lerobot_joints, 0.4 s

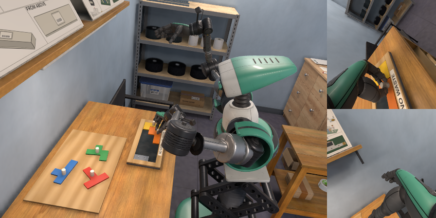R joints 100 72 -24 119 -107 93 -79, 457 -292 1324, 67 56 -49, 69 -72 11, 96, tips 15 -12 123, 21 106 124, 4 106 125, -13 107 122, -28 104 102. L joints 122 26 -110 125 58 -42 32, 412 -90 899, 38 3 -93, -17 98 -4, 11, tips 14 -30 125, 24 -56 126, 6 -56 126, -10 -43 56, -22 -42 51. Torso joints 185. Base. Camera 370 979 1684, 3 -85 -52, -99 -10 12
{"right_j1.pos": 100.0, "right_j2.pos": 72.1, "right_j3.pos": -23.9, "right_j4.pos": 118.8, "right_j5.pos": -106.7, "right_j6.pos": 93.0, "right_j7.pos": -79.4, "right_grip.pos": 100, "right_thumb_x.pos": 15.0, "right_thumb_y.pos": -12.0, "right_thumb_z.pos": 123.1, "right_index_x.pos": 21.1, "right_index_y.pos": 105.6, "right_index_z.pos": 124.2, "right_middle_x.pos": 4.0, "right_middle_y.pos": 106.3, "right_middle_z.pos": 125.3, "right_ring_x.pos": -12.5, "right_ring_y.pos": 106.7, "right_ring_z.pos": 121.6, "right_little_x.pos": -28.1, "right_little_y.pos": 104.4, "right_little_z.pos": 102.2, "left_j1.pos": 122.0, "left_j2.pos": 25.7, "left_j3.pos": -110.1, "left_j4.pos": 124.9, "left_j5.pos": 57.6, "left_j6.pos": -42.0, "left_j7.pos": 31.8, "left_grip.pos": 11, "left_thumb_x.pos": 14.2, "left_thumb_y.pos": -30.2, "left_thumb_z.pos": 124.8, "left_index_x.pos": 23.8, "left_index_y.pos": -55.7, "left_index_z.pos": 126.4, "left_middle_x.pos": 5.9, "left_middle_y.pos": -56.0, "left_middle_z.pos": 125.8, "left_ring_x.pos": -10.2, "left_ring_y.pos": -43.0, "left_ring_z.pos": 55.6, "left_little_x.pos": -22.3, "left_little_y.pos": -42.3, "left_little_z.pos": 50.5, "t1.pos": 185.4, "forward.pos": 0.0, "left.pos": 0.0, "turn_left.pos": 0.0}

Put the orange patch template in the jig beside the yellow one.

{"right_j1.pos": 100.0, "right_j2.pos": 72.2, "right_j3.pos": -23.9, "right_j4.pos": 118.8, "right_j5.pos": -106.7, "right_j6.pos": 93.0, "right_j7.pos": -79.4, "right_grip.pos": 100, "right_thumb_x.pos": 14.9, "right_thumb_y.pos": -12.0, "right_thumb_z.pos": 123.1, "right_index_x.pos": 21.1, "right_index_y.pos": 105.6, "right_index_z.pos": 124.3, "right_middle_x.pos": 3.9, "right_middle_y.pos": 106.3, "right_middle_z.pos": 125.3, "right_ring_x.pos": -12.6, "right_ring_y.pos": 106.7, "right_ring_z.pos": 121.6, "right_little_x.pos": -28.1, "right_little_y.pos": 104.3, "right_little_z.pos": 102.2, "left_j1.pos": 122.6, "left_j2.pos": 25.8, "left_j3.pos": -109.7, "left_j4.pos": 124.9, "left_j5.pos": 58.9, "left_j6.pos": -42.1, "left_j7.pos": 31.2, "left_grip.pos": 21, "left_thumb_x.pos": 14.1, "left_thumb_y.pos": -24.7, "left_thumb_z.pos": 124.3, "left_index_x.pos": 23.8, "left_index_y.pos": -64.2, "left_index_z.pos": 125.9, "left_middle_x.pos": 5.9, "left_middle_y.pos": -63.5, "left_middle_z.pos": 125.2, "left_ring_x.pos": -10.3, "left_ring_y.pos": -42.5, "left_ring_z.pos": 57.5, "left_little_x.pos": -21.6, "left_little_y.pos": -41.3, "left_little_z.pos": 52.0, "t1.pos": 185.4, "forward.pos": 0.0, "left.pos": -0.1, "turn_left.pos": 0.0}
